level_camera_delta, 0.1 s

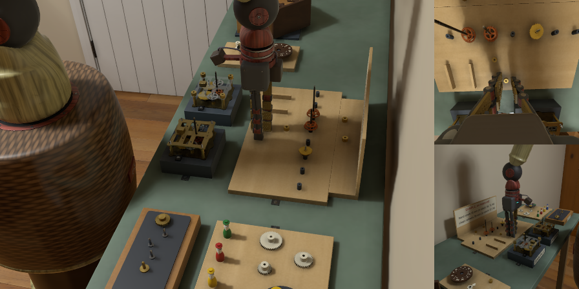R 36 723 910, 0 100 0, -24 0 -97, 21. Camera 744, -5 64 76, 100 8 0

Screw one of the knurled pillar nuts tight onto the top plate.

R500499500500500500486
